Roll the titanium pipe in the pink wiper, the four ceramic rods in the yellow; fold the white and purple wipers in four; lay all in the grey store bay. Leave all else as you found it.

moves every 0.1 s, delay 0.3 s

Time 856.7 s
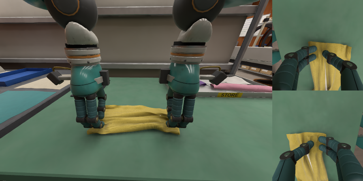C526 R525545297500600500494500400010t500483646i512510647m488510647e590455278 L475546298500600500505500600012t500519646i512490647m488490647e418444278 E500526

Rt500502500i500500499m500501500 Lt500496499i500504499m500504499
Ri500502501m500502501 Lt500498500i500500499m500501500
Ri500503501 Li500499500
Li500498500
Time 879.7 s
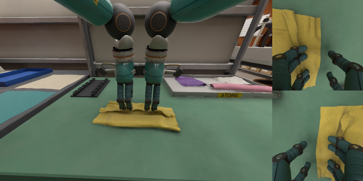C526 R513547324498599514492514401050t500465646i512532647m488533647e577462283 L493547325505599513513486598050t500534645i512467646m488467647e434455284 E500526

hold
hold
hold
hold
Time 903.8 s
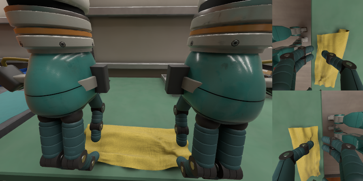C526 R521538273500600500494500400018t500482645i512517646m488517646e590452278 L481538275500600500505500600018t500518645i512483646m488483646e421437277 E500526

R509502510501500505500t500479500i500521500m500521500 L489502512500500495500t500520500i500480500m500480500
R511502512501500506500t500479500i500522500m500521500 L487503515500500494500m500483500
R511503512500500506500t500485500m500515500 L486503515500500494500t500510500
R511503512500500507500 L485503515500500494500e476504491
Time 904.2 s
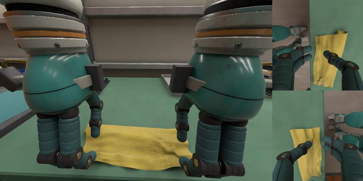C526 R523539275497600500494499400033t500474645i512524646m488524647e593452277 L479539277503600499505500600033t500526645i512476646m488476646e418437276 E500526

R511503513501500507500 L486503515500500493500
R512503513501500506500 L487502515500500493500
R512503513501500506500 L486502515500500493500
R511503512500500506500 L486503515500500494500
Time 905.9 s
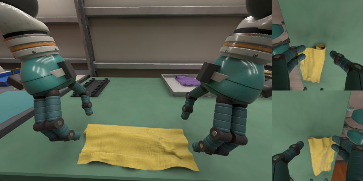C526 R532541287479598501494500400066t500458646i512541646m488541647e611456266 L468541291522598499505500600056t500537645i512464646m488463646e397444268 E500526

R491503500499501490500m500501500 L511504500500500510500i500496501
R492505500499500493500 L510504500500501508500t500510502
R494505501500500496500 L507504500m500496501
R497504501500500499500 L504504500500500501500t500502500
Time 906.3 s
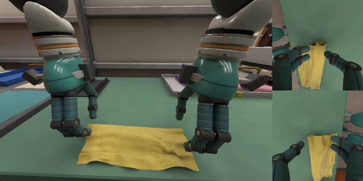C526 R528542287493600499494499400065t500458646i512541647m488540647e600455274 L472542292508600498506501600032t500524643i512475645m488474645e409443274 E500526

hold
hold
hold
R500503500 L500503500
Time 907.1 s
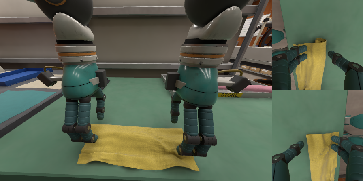C526 R526545287500600498494498400066t500458646i512541646m488541647e593456277 L475545292501600498506502600050t500534645i512467646m488467647e416443278 E500526

R500506499 L500505500
R500504500 L500503500e504498500
Le503497500
L500500500
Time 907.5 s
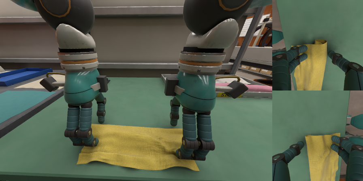C526 R526547287500600498494498400066t500458646i512541646m488541647e593458278 L475548292501600498506502600050t500534645i512467646m488467647e417445278 E500526

hold
hold
hold
R500501500 L500501500
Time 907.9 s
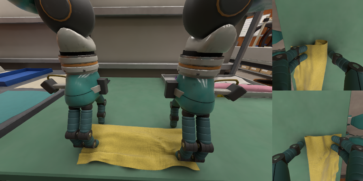C526 R526548287500600498494498400066t500458646i512541646m488541647e593458278 L475548292501600498506502600050t500534645i512467646m488467647e418445279 E500526

R500502500 L500502500
R500502500 L500502500
R500502500 L500502500
R500502500 L500503500
R500502500
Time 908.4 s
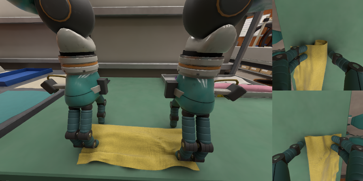C526 R526548287500600498494498400066t500458646i512541646m488541647e593458278 L475549292501600498506502600050t500534645i512467646m488467647e418445279 E500526

R500502500
hold
Lt500501500
hold
Rt500504500i500496500m500496500 Lt500497500i500504500m500504500
Rt500505500i500495500m500495500 Lt500496500m500505500
R500502501 Li500505500
R500501501t500505500i500495500m500495500 Lt500495500i500505500m500505500
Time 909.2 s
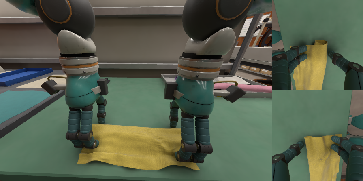C526 R526549287500600499494499400066t500458645i512541646m488541647e593459278 L475549292501600499506501600049t500534645i512467646m488467647e418445279 E500526

R500501501t500505500i500495500m500495500 L500502499i500505500m500505500
Rt500505500i500495500m500495500 Lt500496500i500504500m500505500
R500501501t500505500i500495500m500495500 Lt500496500i500504500m500505500
Rt500505500i500495500m500495500 Lt500496500i500504500m500505500
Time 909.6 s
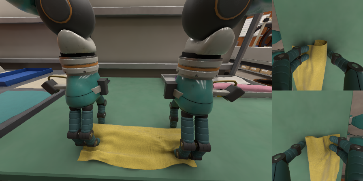C526 R526549288500600499494499400056t500462645i512535646m488535647e593459278 L475549292501600499506501600040t500530645i512473646m488473647e418445279 E500526

R500502501t500505500i500495500m500495500 Lt500496500i500504500m500505500
Rt500505500i500495500m500495500 Lt500496500i500504500m500505500
R500502500t500505500i500495500m500495500 Lt500496500i500504500m500505500
R500502500t500505500i500496500m500495500 Lt500496500i500504500m500505500
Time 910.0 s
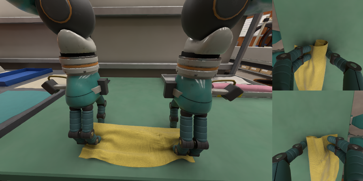C526 R526549288500600499494499400048t500466646i512530646m488530647e593459278 L475549292501600499506501600033t500527645i512477646m488478646e418445279 E500526

R500502500t500505500i500496500m500495500 Lt500496500i500504500m500505500
R500502500t500505500i500496500m500495500 Lt500496500i500504500m500505500
R500502500t500505500i500496500m500495500 Lt500496500i500504500m500505500
R500502500t500505500i500496500m500495500 Lt500496500i500504500m500505500
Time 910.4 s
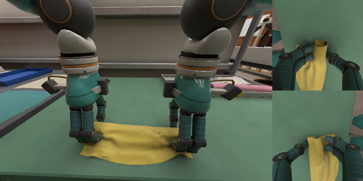C526 R526549289500600499494499400039t500469646i512525646m488525647e593459278 L475549292501600499507501600025t500524645i512482646m488483646e418445279 E500526

R501502500t500505500i500496500m500495500 Lt500496500i500504500m500505500
R501502501t500505500i500496500m500495500 Lt500496500i500504500m500505500
Rt500505500i500496500m500495500 Lt500495500i500504500m500505500
R500502500t500505500i500496500m500495500 Lt500495500i500504500m500505500
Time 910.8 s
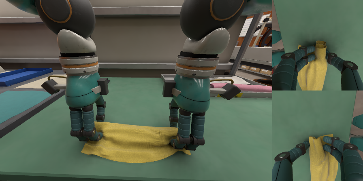C526 R525549289500600499494499400028t500474646i512520646m488519647e593459278 L475549292501600499507501600016t500520645i512487646m488488647e418445279 E500526

R500502500t500506500i500496501m500495500 Lt500495500i500504500m500505500
Rt500506500i500496501m500495500 Lt500495500i500504500m500506500
Rt500506500i500495500m500494500 Lt500495500i500504500m500506500
Rt500506500i500494500m500494500 Lt500494499i500505500m500506499
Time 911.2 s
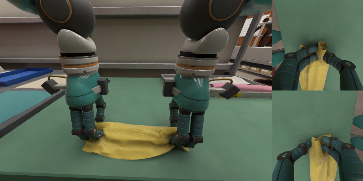C526 R525548290500600499494499400019t500479646i512516646m488514647e593459278 L475549292501600499507501600007t500516646i512491646m488493647e418445279 E500526

Rt500506500i500495500m500494500 Lt500494499i500505500m500505499
Rt500506500i500495500m500494500 L499502499t500498499i500506500m500502499
Rt500506500i500495500m500494500 Lt500498499i500502499m500502499
R501502500t500506500i500495500m500494500 Lt500491496i500506497m500507497
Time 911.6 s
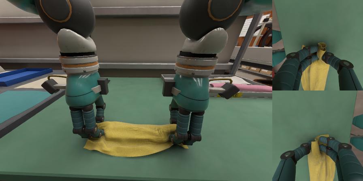C526 R525548290500600499494499400008t500485646i512511647m488509647e593459278 L475549292501600499507501600002t500514646i512494647m488496647e418445279 E500526

Rt500506499i500495499m500494499 Lt500484493i500510494m500512494
R501502500t500507499i500494500m500498499 Lt500480491i500514493m500515493
Rt500507497i500496498m500494497 L499502500
R500502500t500513494i500492496m500489495 Lm500514493
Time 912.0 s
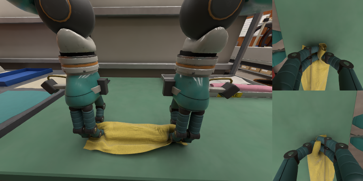C526 R525548290500600499494499400000t500489647i512506647m488505648e593459278 L475549292501600499507501600001t500514646i512495647m488497647e418445279 E500526

Rt500519490i500487493m500483492 L500503500
Rt500520490i500486493m500482492
L499502500
hold
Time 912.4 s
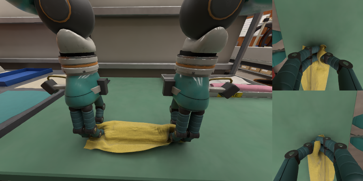C526 R525548290500600498494498400000t500491646i512503646m488505648e593459278 L475549292501600498507502600000t500512645i512497646m488498647e418445279 E500526

hold
R501501500t500522488i500486492m500481490 L500501500t500480490i500514493m500516492
R501500500t500524486i500484491m500479489 L500500500t500478488i500516491m500518490
R501498501t500525486i500483491m500478489 L500498500t500477488
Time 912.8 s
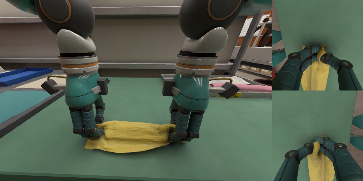C526 R525548290500600498494498400000t500491646i512502646m488505648e593459278 L475549292501600498507502600000t500512645i512497646m488498647e418445279 E500526

R500496501 L499497500m500519490
R500495500 L499496500
R500496499 L500496500
R500496500 L500496500
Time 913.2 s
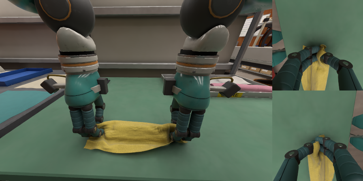C526 R526548290500600498494498400000t500491646i512502646m488505648e593459278 L475548292501600498506502600000t500511645i512497646m488498647e418445279 E500526

R500496500 L500496500
R500497500 L500497500
R500498500 L500498500
hold
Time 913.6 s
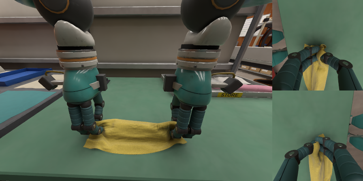C526 R526546290500600498494498400000t500491646i512502646m488504648e593458278 L475546292501600498506502600000t500511645i512497646m488498647e417444278 E500526

hold
hold
hold
hold
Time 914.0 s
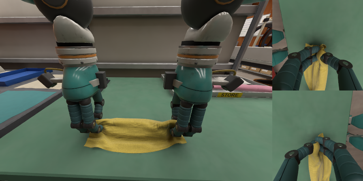C526 R526545290500600498494498400000t500491646i512502646m488504648e593457277 L475545292501600498506502600000t500511645i512497646m488498647e417443278 E500526

hold
hold
R500499500 L500499500
R500497500 L500497500
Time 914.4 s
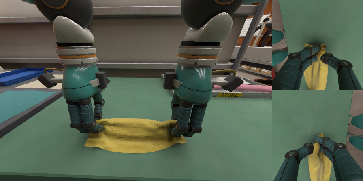C526 R526545290500600498494498400000t500491646i512502646m488504648e593457277 L475545292501600498506502600000t500511645i512497646m488498647e417443278 E500526

R500496500 L500496500
R500495500 L500495499
R500494500 L500494500
R500494500 L500494500
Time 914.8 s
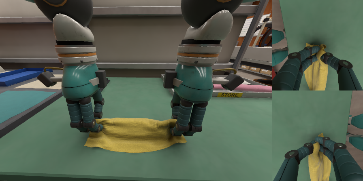C526 R526544290500600498494498400000t500491646i512502646m488504648e593457277 L475544292501600498506502600000t500511645i512497646m488498647e417443278 E500526

R500494499 L500494500
R500494500 L500494500
R500494500 L500494500
R500495500 L500495500
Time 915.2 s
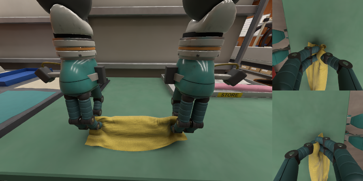C526 R526542290500600498494498400000t500491646i512502646m488504648e594455277 L475542292501600498506502600000t500511645i512497646m488498647e416442277 E500526

R500496500 L500496500
L500497500
R500499500
hold
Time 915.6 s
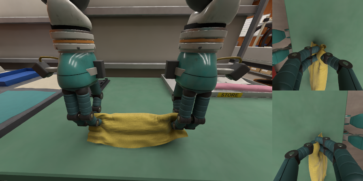C526 R525539290500600498494498400000t500491646i512502646m488504648e594454277 L475540292501600498506502600000t500511645i512497646m488498647e416440276 E500526

hold
hold
hold
hold
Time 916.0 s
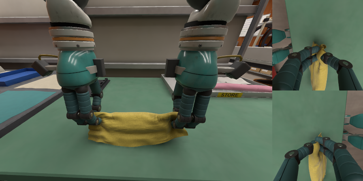C526 R525539290500600498494498400000t500491646i512502646m488504648e594454276 L475539292501600498506502600000t500511645i512497646m488498647e416440276 E500526

hold
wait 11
R500497500500501500500 L500497501
R500493500501501500500 L500493501501501501500
R500490500501502500500 L501490502501502501500
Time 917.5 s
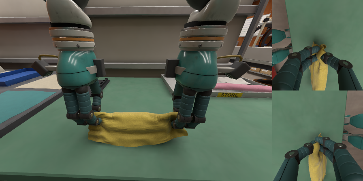C526 R525539290500600498494498400000t500491646i512502646m488504648e594454276 L475539292501600498506502600000t500511645i512497646m488498647e416440276 E500526

R500488500501502499500 L501488503501502501500
R501488501502502499500 L501488505502502500500
R501488502503502500500 L501488506503502500500
R502489503504502500500 L502489507504502500500
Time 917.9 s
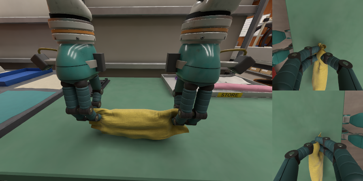C526 R525536289500600499491499400000t500491646i512502646m488504648e594452276 L475536292500600499508501600000t500511645i512497646m488498647e416439276 E500526

R503489505504502500500 L503490508504502499500
R503491506504502499500e501490497 L503492509504502499500
R502492506504502499500 L503493510504502500500
R502493506504503499500 L503493510504502500500
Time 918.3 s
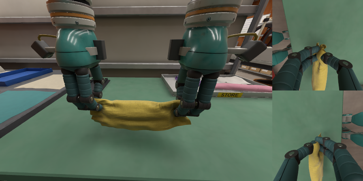C526 R526531291501600504489504401000t500491646i512502646m488504648e595449275 L476531295500600504511496599000t500511645i512497646m488498647e416436274 E500526

R502495507504503500500 L503494511504502499500
R502496507504502500500 L502495512504503499500e502496499
R502496507504502499500 L502497512504503499500
R501497506503502499500 L501498509
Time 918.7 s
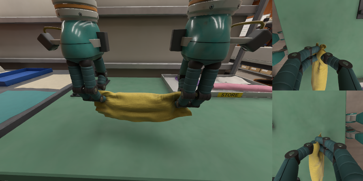C526 R527528294502599510485510402000t500491646i512502646m488504648e595446274 L477528300500599510514490598000t500511645i512497646m488498647e416434274 E500526

R500499505502501500500 L501499506502501500500
L501500503
hold
L500499500
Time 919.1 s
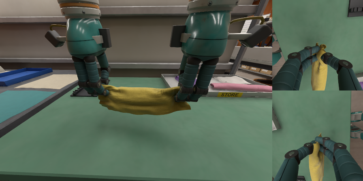C526 R528526297503599515482515403000t500491646i512502646m488504648e595445274 L478527304502599514517485597000t500511645i512497646m488498647e416433274 E500526

hold
hold
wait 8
B500499500
B500498500
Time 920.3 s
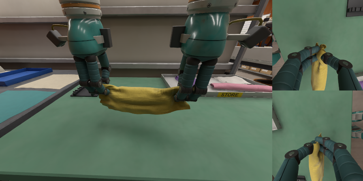C526 R528526297503599515482515403000t500491646i512502646m488504648e595445274 L478527305502599515518485597000t500511645i512497646m488498647e417433274 E500526

B500498500
B500498500
R500499500 B501497500
B501497500
B500497500
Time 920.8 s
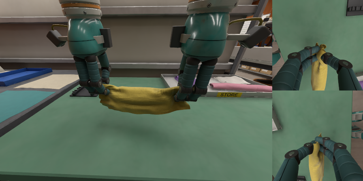C525 R526521301503599515484515403000t500491646i512502646m488504648e594439279 L476521309502599515517485597000t500511645i512497646m488498647e415428277 E500526

B500497500
B500496500
B501496500
B501496500
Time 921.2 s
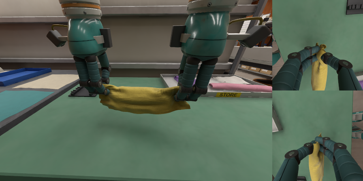C526 R526521301503599515484515403000t500491646i512502646m488504648e594439278 L476521309502599515517485597000t500511645i512497646m488498647e415428277 E500526

B501495500
B500495500
B500495500
B500495500
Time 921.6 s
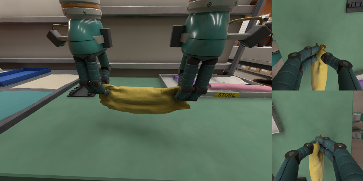C526 R526527298503599515481515403000t500491646i512502646m488504648e593445274 L476528307502599515519485597000t500511645i512497646m488498647e414434276 E500526

B501495500
B501495500
B501495500
B501495500
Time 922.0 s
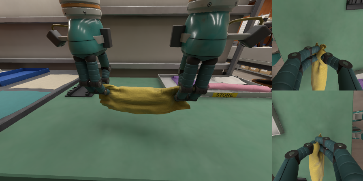C525 R524522301503599515484515403000t500491646i512502646m488504648e592440278 L475522308502599515516485597000t500511645i512497646m488498647e413428276 E500526

B500494500
B500494500
B501495500
B501495500
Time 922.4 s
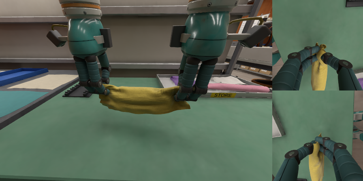C526 R524522301503599515484515403000t500491646i512502646m488504648e592440278 L475522308502599515516485597000t500511645i512497646m488498647e413428276 E500526

B500495500
R500500500 B500495500
B501495500
B501495500
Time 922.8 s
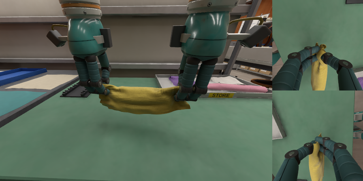C526 R528525300503599515483515403000t500491646i512502646m488504648e596443277 L478526308502599515517485597000t500511645i512497646m488498647e417432276 E500526

B501495500
B500496500
B500496500
B500496500
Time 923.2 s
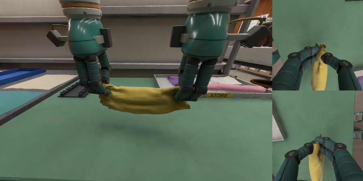C526 R528525299503599515484515403000t500491646i512502646m488504648e596444276 L478526306502599515516485597000t500511645i512497646m488498647e417432274 E500526

B501496500
B501497500
B500497500
B500497500
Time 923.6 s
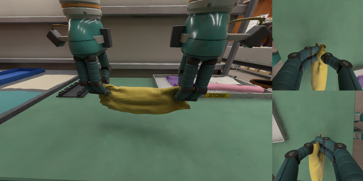C526 R528525299503599515482515403000t500491646i512502646m488504648e596444275 L478526307502599515518485597000t500511645i512497646m488498647e417432276 E500526

hold
B500498500
hold
hold
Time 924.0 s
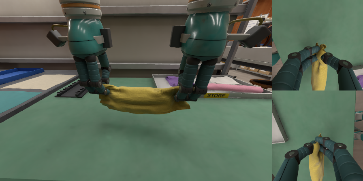C526 R527526300503599515483515403000t500491646i512502646m488504648e594445277 L477527308502599515517485597000t500511645i512497646m488498647e416433277 E500526

B500499500
hold
L500500500
hold
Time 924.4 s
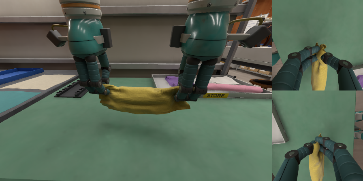C526 R526526300503599515483515403000t500491646i512502646m488504648e594445277 L477527308502599515517485597000t500511645i512497646m488498647e415433276 E500526

hold
B501499500
B501498500
B500498500
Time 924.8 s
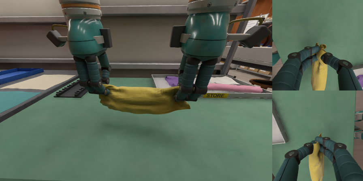C526 R526526300503599515483515403000t500491646i512502646m488504648e594445277 L476527308502599515517485597000t500511645i512497646m488498647e415433276 E500526

B500497500
hold
B500497500
B500497500
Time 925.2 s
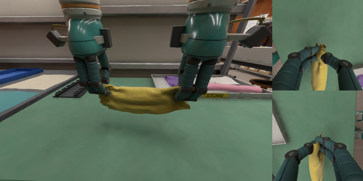C526 R527526300503599515483515403000t500491646i512502646m488504648e595445277 L477527308502599515517485597000t500511645i512497646m488498647e416433276 E500526

B501496500
B501496500
B500496500
B500496500
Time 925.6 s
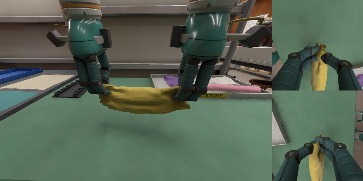C525 R526525300503599515483515403000t500491646i512502646m488504648e594443277 L476525307502599515517485597000t500511645i512497646m488498647e415431276 E500526

B501495500
B501495500
B501495500
B500495500
